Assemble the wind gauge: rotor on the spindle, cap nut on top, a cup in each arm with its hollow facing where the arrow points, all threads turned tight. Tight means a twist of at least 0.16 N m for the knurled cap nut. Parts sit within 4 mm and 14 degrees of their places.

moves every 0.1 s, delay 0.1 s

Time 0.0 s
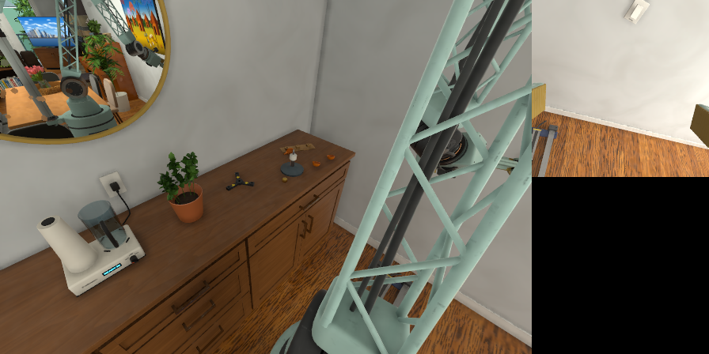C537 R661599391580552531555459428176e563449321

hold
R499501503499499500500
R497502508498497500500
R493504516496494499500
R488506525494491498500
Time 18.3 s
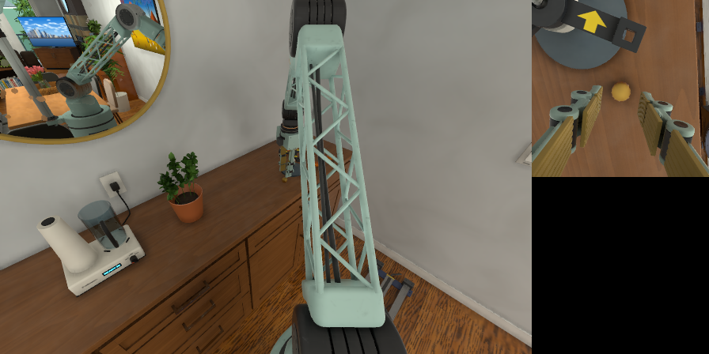C537 R529675496498600500547501412050e531509409

hold
R500501500
hold
hold
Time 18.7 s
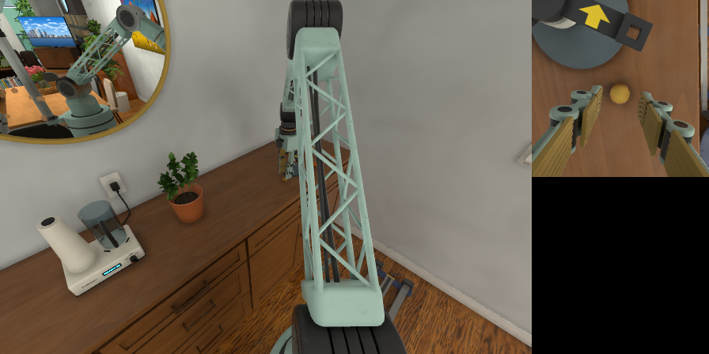C537 R529676496500600500549500413050e530510410

R500504500
R500508500
R499514501
R499517501500500499500
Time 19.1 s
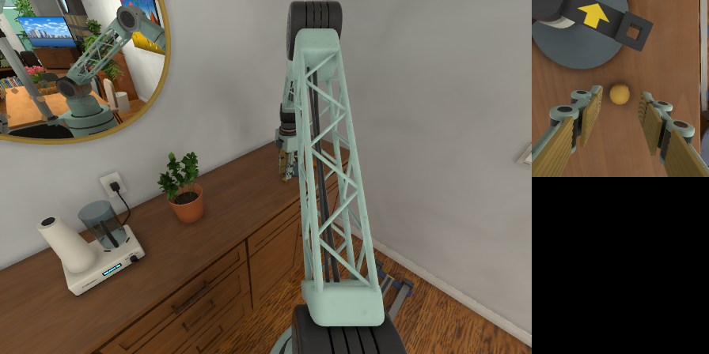C537 R529678496500600500549500413050e530511411

R500517500
R500515500
R500511500
R500507500
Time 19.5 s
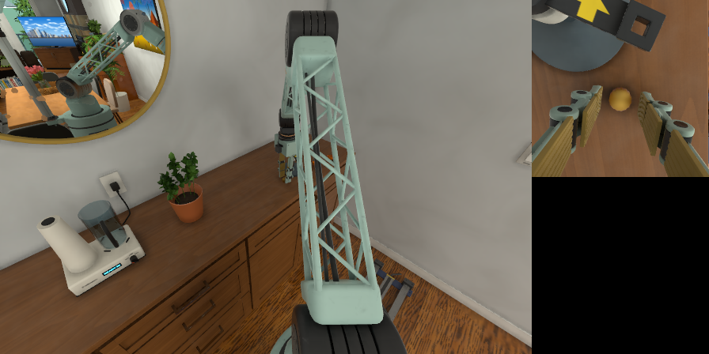C537 R529684496501600500549500413050e529515414

hold
R500500500
hold
hold
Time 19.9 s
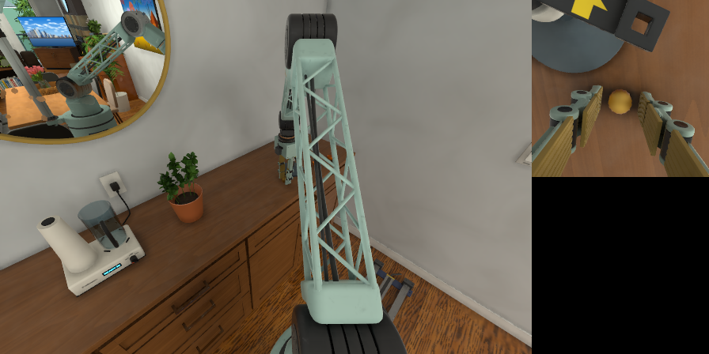C537 R528686496501600500549500413050e529516414

R500500500500500500460
R500500500500500500460
R500500500500500500460
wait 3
R500500500500500500460
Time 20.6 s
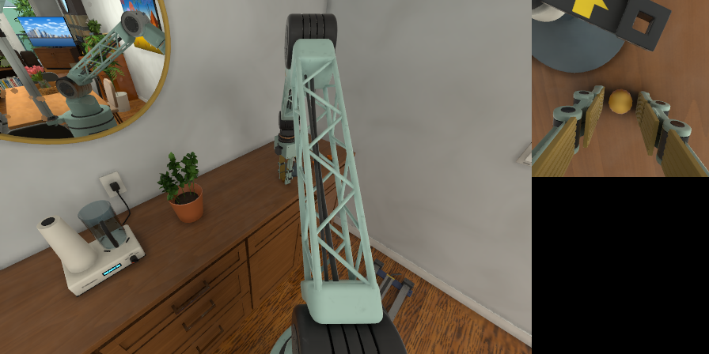C537 R528686496501600500549500413038e529516414

R500500500500500500468
hold
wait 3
R500496500500499500500
R500491500500498500500
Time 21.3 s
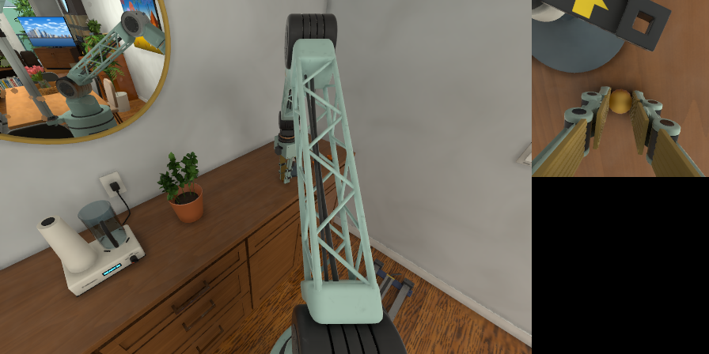C537 R528686496501600500549500413028e529516414

R500481501500495500500
R501472502499492500500
R502461503499488500500
R503454506499485500500
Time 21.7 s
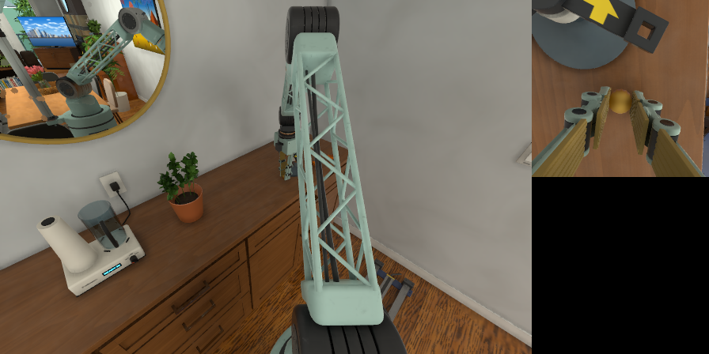C537 R529679496501600501555500416028e529512412

R504451510499483500500
R506453514499482500500
R509457519499482501500
R512460524499482501500
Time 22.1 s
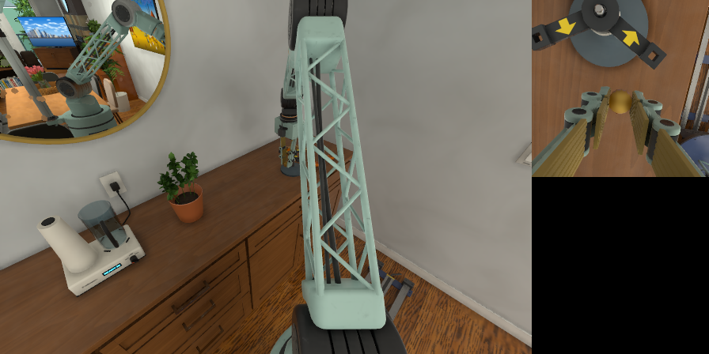C537 R530660500501600500573500432028e531504406

R514468530500483500500
R515477533500483500500
R515488534501484500500
R515499532501486500500
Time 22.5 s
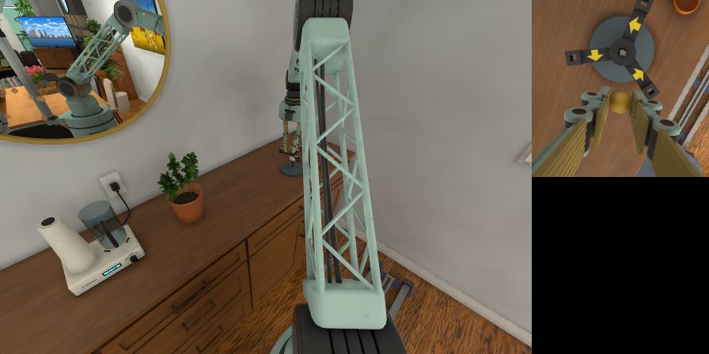C537 R536645512500600499588500453028e534506408

R512508526501489500500
R509513518501491500500
R505513510502494500500
R502509505502497500500
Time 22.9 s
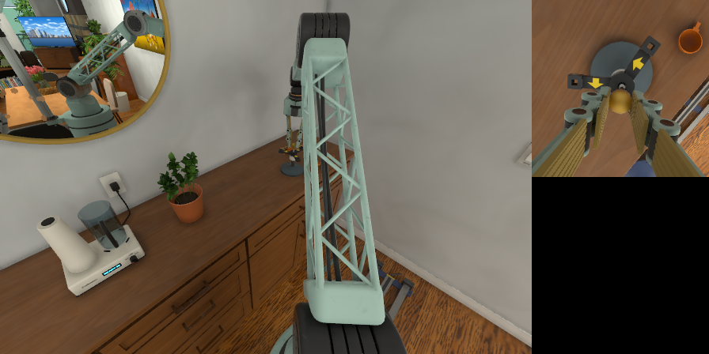C537 R541646522499600498595500469028e537517414

hold
R500502501
hold
hold
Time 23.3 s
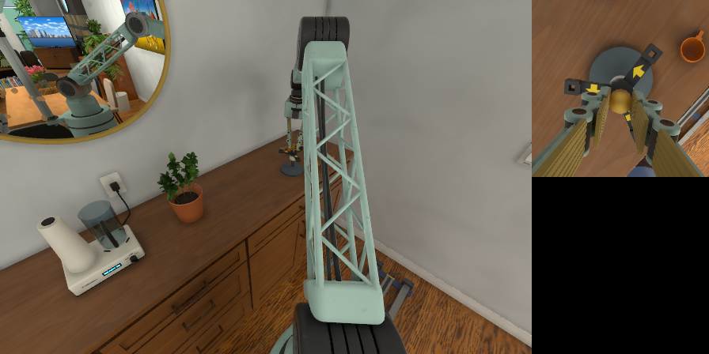C537 R541649524499600500596500472028e537518415

R500502500
R500504500500499499500
R500507500
R500508500
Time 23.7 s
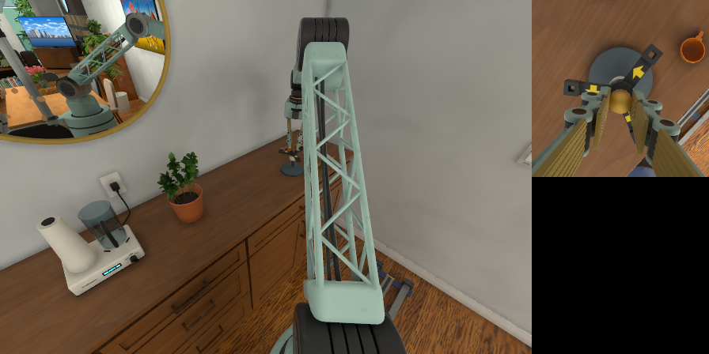C537 R541649524500600500596500472028e537518415

R500508500
R500507500
R500505500
R500503500
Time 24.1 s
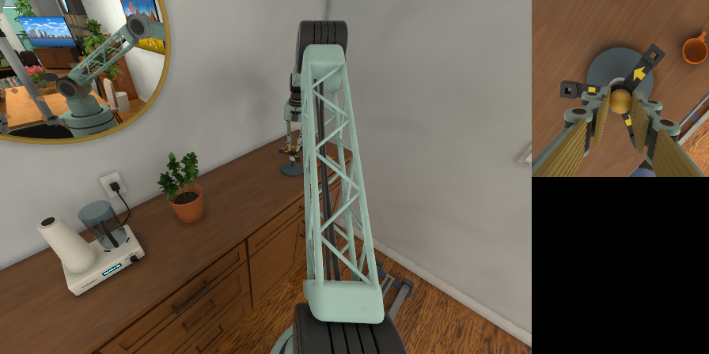C537 R541653524500600500596500473028e537520416

R500504500
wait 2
R500504500500517500500
R500504500500534500500
R500504500500542500500
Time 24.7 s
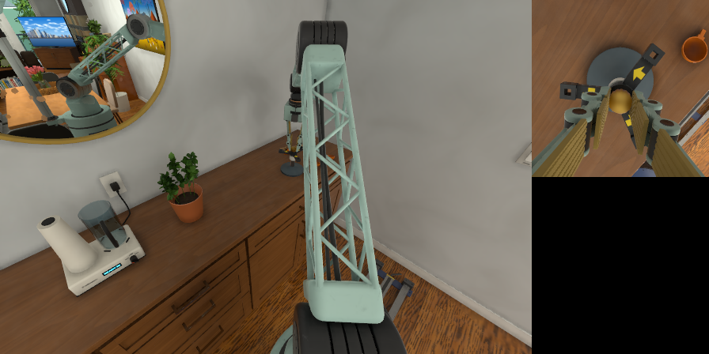C537 R541653524500600500594500465028e537520416

R500504500500542500500
R500503500500542500500
R500503500500542500500
R500503500500542500500
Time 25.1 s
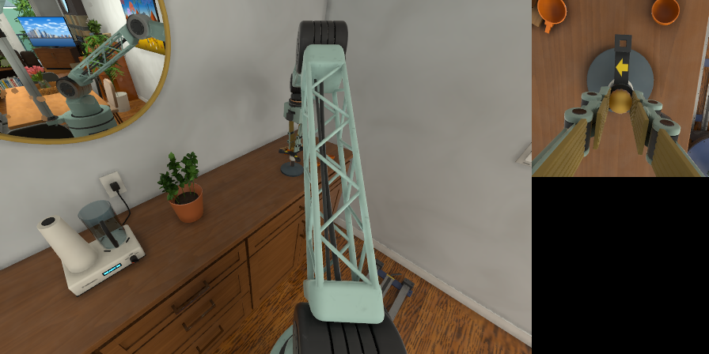C537 R541653524500600500557500418028e537520416

R500503500500542500500
R500503500500543500500
R500503500500542500500
R500503500500542500500
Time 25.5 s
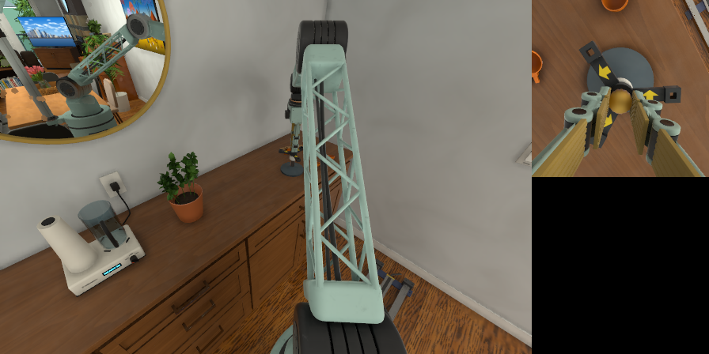C537 R541653524500600500499500400028e537520416

R500503500500542500500
R500503500500542500500
R500503500500542500500
R500503500500542500500
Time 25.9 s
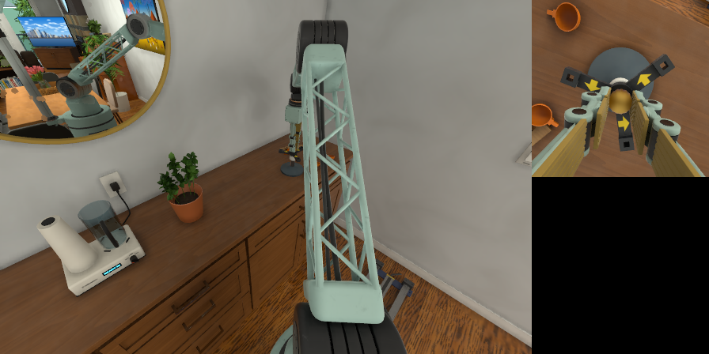C537 R541653524500600500442500418028e537520416

R500503500500542500500
R500503500500542500500
R500503500500542499500
R500503500500542500500
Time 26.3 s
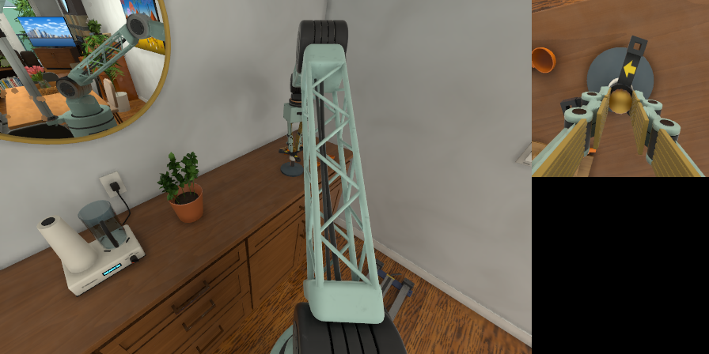C537 R541653524500600500406500466028e537519416

R500502500500542500500
R500502500500542500500
R500502500500542500500
R500502500500543500500
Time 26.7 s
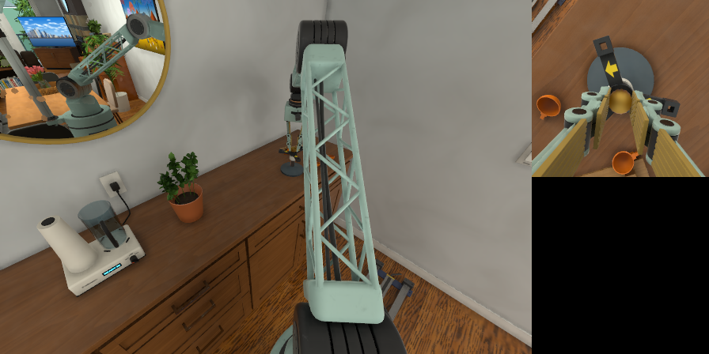C537 R541653524500600500403500526028e537519416

R500502500500543500500
R500502500500542500500
R500502500500542500500
R500502500500542500500
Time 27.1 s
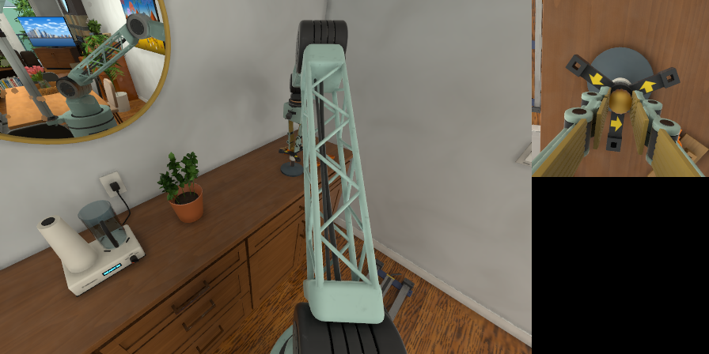C537 R541653524500600500436500577028e537520416

R500502500500542500500
R500502500500542500500
R500502500500542500500
R500502500500542500500
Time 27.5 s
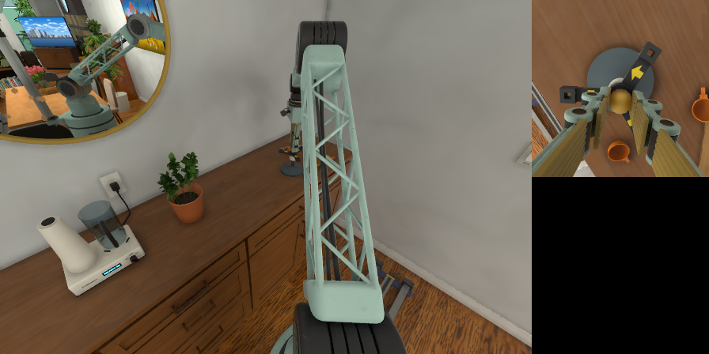C537 R541653524500600500492500600028e537520416

R500502500500542500500
R500501500501542500500
R500501500500542500500
R500501500500542500500
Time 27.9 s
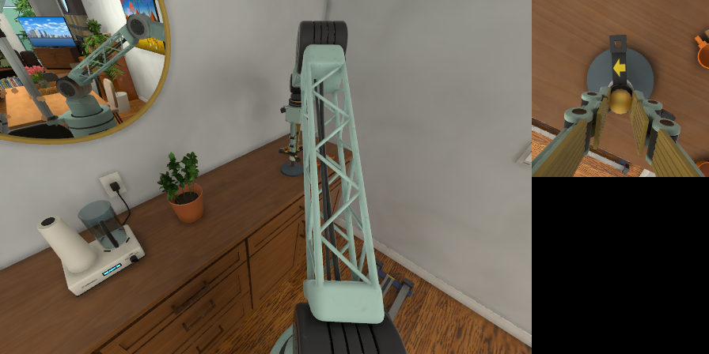C537 R541653524500600500551500586028e537520416

R500501500500541499511
R500501500500530500500
R500501500500512500500
R501501500500490500500
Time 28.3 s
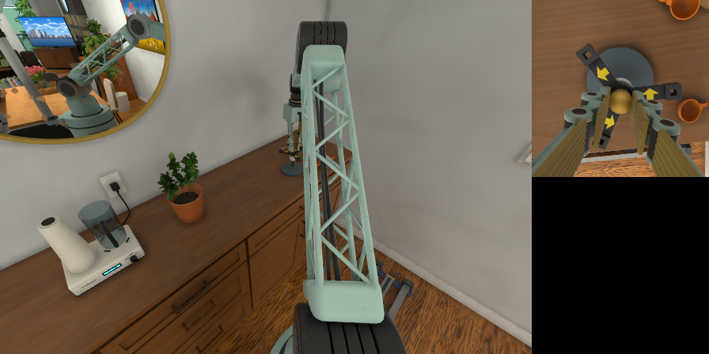C537 R541653524500600500588500547032e537520417

R500499500500471500500
R500500500500460500500
R500500500500457500500
R500500500500457500500
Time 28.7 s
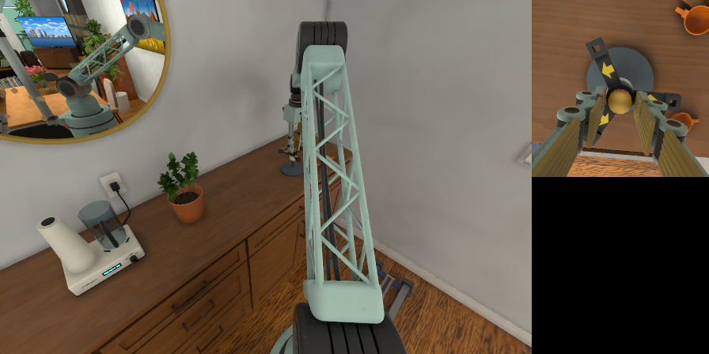C537 R541653524500600500569500573039e537520416

R500500500500458500500
R500500500500458500500
R500500500500457500500
R500500500500457500500
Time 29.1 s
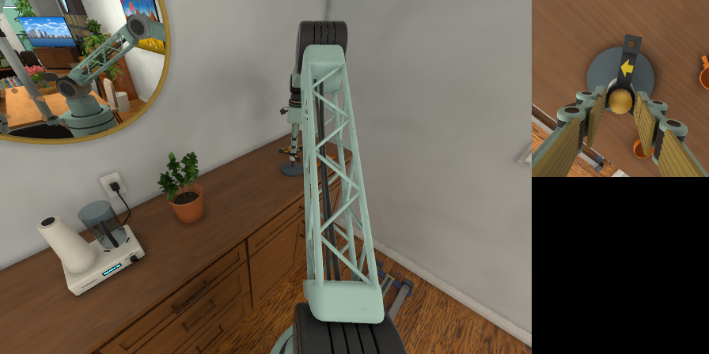C537 R541653524500600500513500599039e537520416

R500500500500458500500
R500500500500458500500
R500500500499458500500
R500500500499457500500
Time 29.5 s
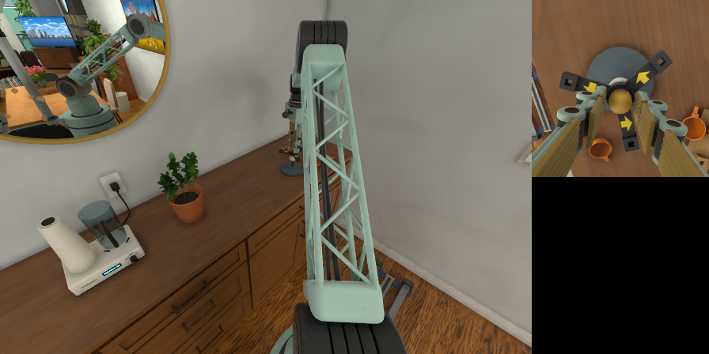C537 R541653524500600500453500588039e537520416

R500500500500457500500
R500500500500458500500
R500499500500458500500
R500501500500458500500
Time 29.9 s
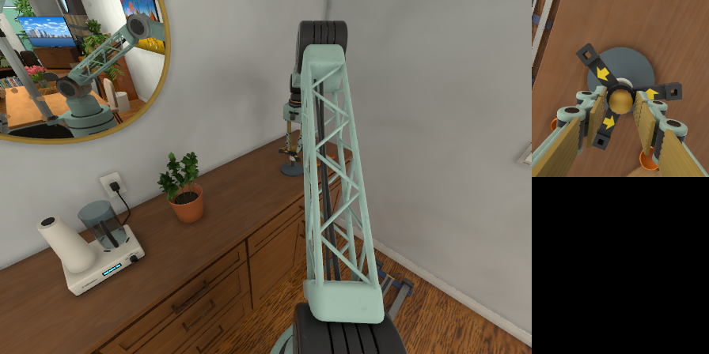C537 R541653524501600500410501544039e537520416

R500500500500457500500
R500499500500458500500
R500500500499458500500
R500501500499458500500
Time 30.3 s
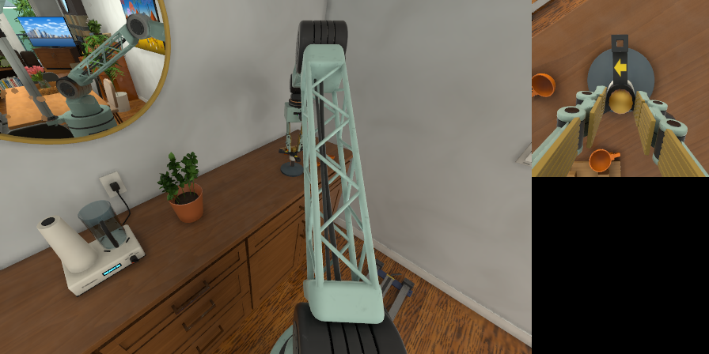C537 R541653524500600500401500483039e537520416

R500501500500457500500
R500500500500457500500
R500499500500458500500
R500500501500458500500
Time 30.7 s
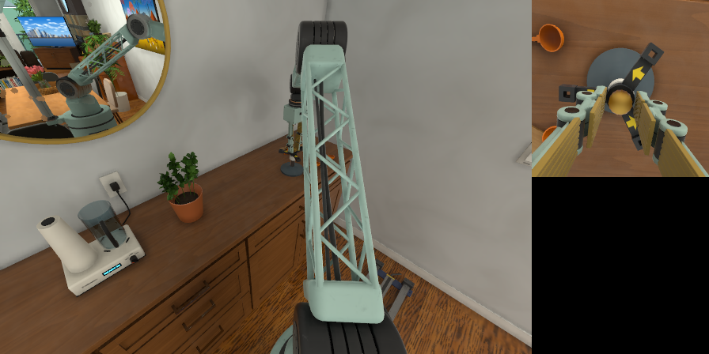C537 R541653524501600500430500428039e537520416

R500500500500458500500
R500500500500457500500
R500500500500457500500
R500500500500458500500
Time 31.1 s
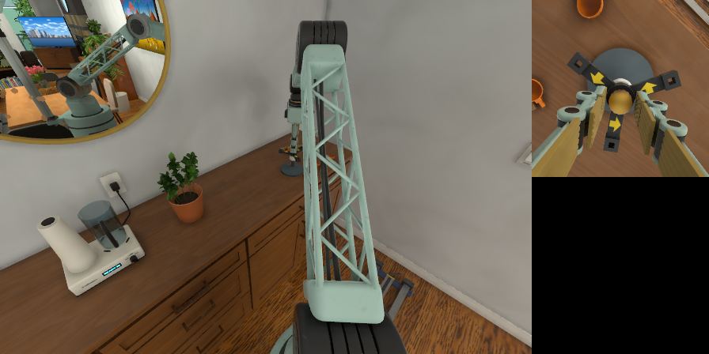C537 R541653524501600500485500401039e537520416

R500500500499458500500
R500500500499458500500
R500501500500458500500
R500499499500458501500
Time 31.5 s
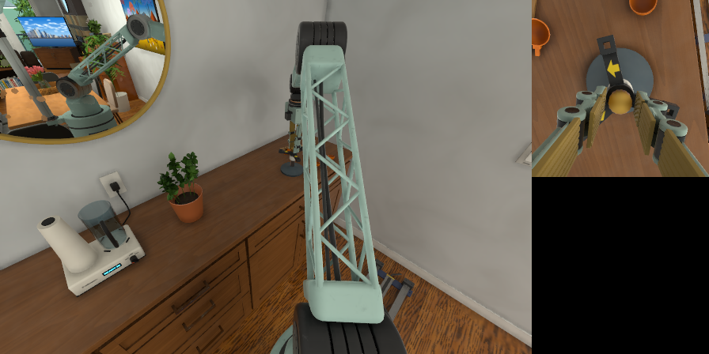C537 R541653524501600499546499411039e537520417

R500499500500459500500
R500501501500471500500
hold
hold
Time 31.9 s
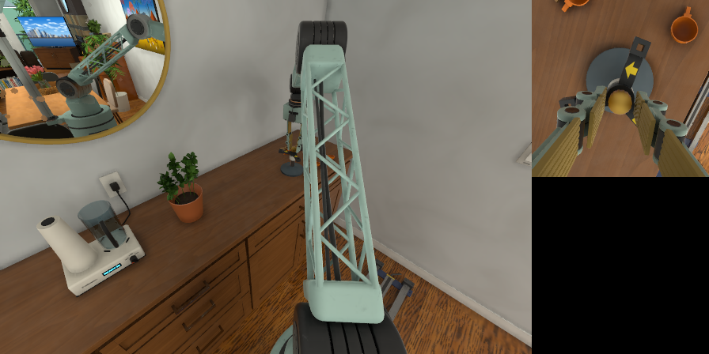C537 R541653524501600500586499448039e537520416

hold
R500500500500502500461
R500500500500505500500
R500500500500519500500
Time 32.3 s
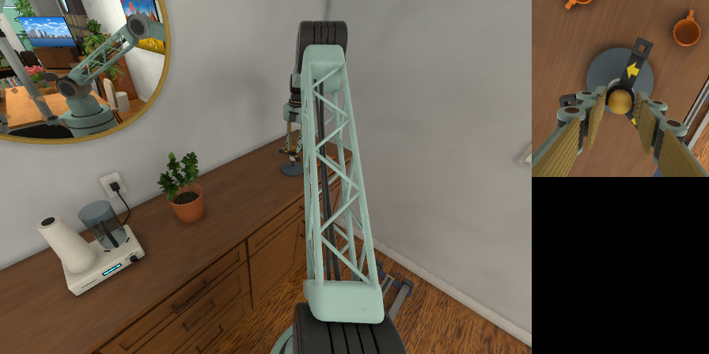C537 R541653524500600500586500449039e537520416

R500500500500534500500
R500500500500541500500
R500500500500542500500
R500500500500543500500
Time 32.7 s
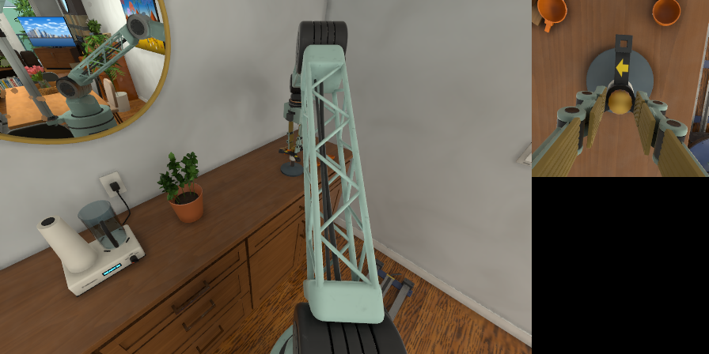C537 R541653524500600500558500418036e537520416

R500500500500543500500
R500500500500542500500
R500500500500542500500
R500500500500543500500
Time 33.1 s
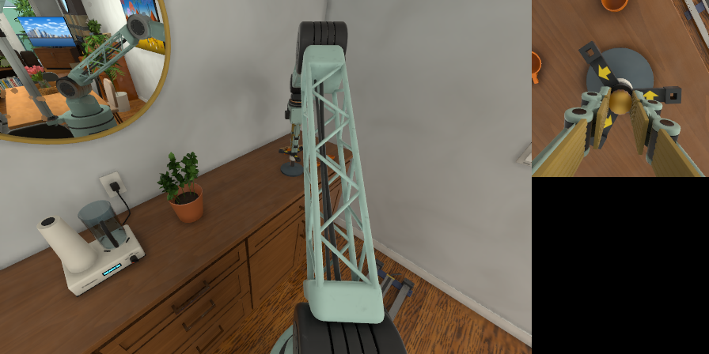C537 R541653524500600500499500400028e537520417

R500500500500543500500
R500500500500542499500
R500500500500542499500
R500500500500543500500
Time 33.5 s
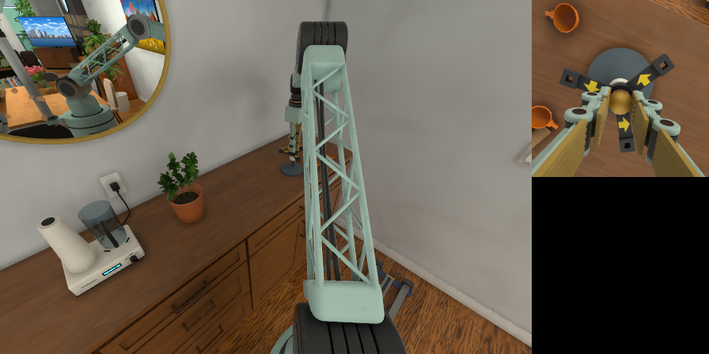C537 R541653524500600499441500419028e537520417

R500500500501543500500
R500500500501542499500
R500500500500542499500
R500500501500542500500
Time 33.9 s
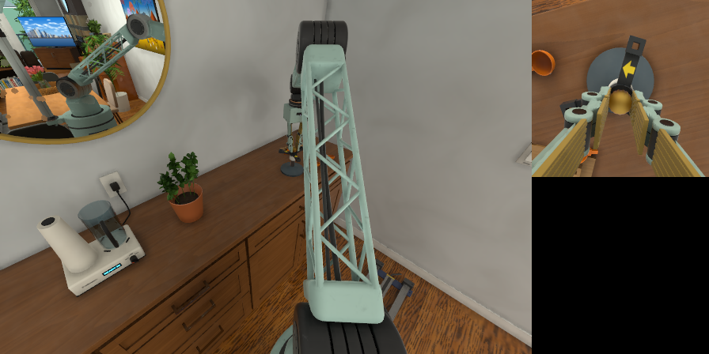C537 R541653524500600500405500469028e537520416

R500500500500543500500
R500500500500543500500
R500500500500542500500
R500500500500542499500
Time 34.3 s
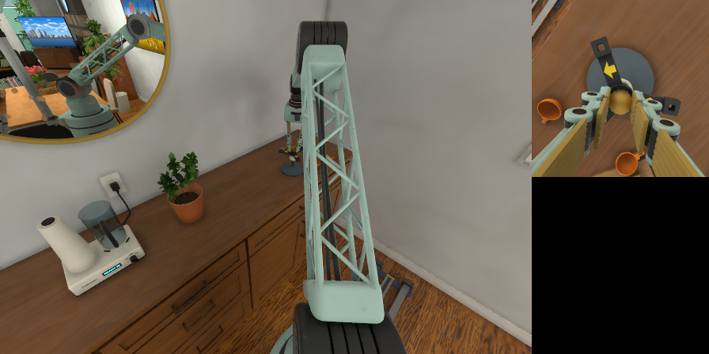C537 R541653523500600500405500531028e537520416

R500500500500543499500
R500500500500543500500
R501500500500542500500
R501500500500542500500
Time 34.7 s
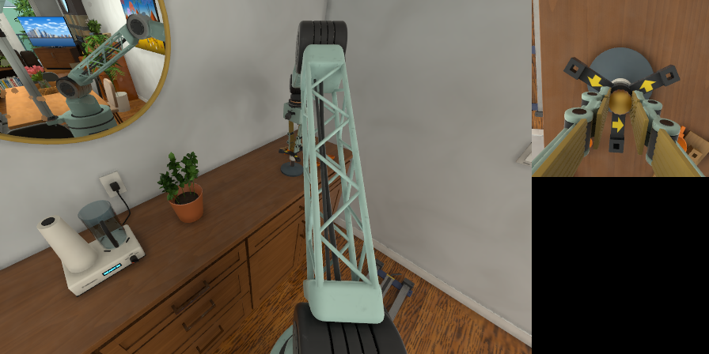C537 R541654524500600500441500581028e537520416

R500500500500542500500
R500500500500543500500
R500500500500543499500
R501500500500543500500
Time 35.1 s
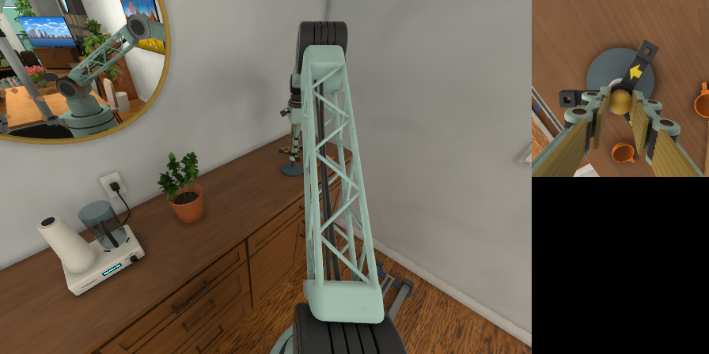C537 R541654524500600500499500600028e537520417

R501500500500542500500
R501500500501542500500
R500500500500542499500
R500500500500543500500
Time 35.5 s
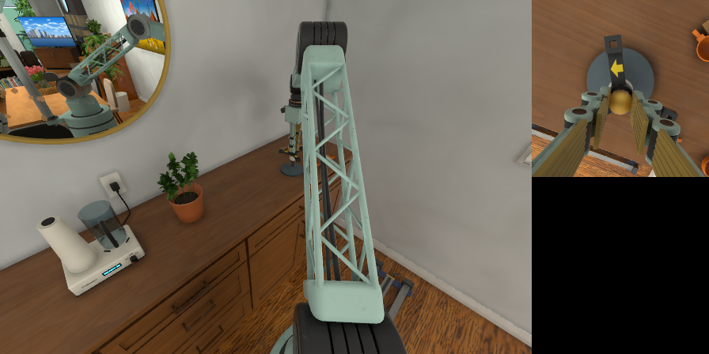C537 R541654524500600500557500582028e537520416

R500500500500537500511
R501500500501520500500
R500500500500499499500
R500500499500478500500
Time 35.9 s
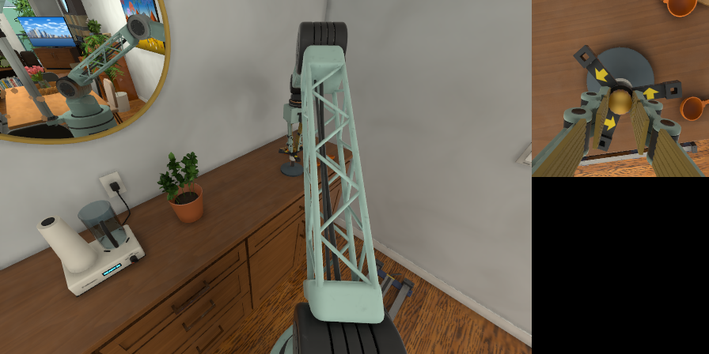C537 R541654524500600500589500545034e537520417

R499500500500464500500
R500500500500458500500
R500499500500457500500
R500501500500457500500
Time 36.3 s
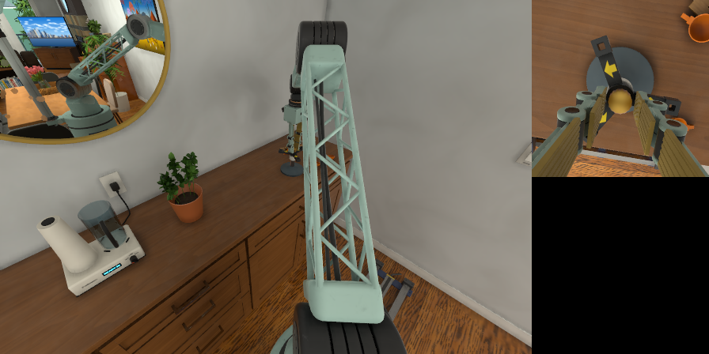C537 R541654524500600500562500579039e537520417

R500500500500457500500
R500500500500457500500
R500500500499458500500
R500500500499458500500
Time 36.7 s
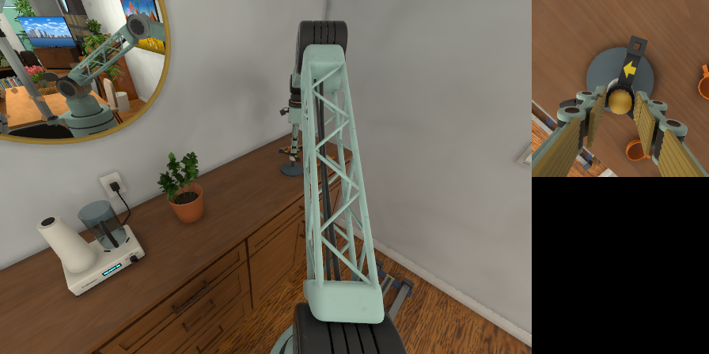C537 R541654524500600500503500600039e537520416

R500501500500458500500
R500500500500458500500
R500499500500458500500
R500500501500457500500
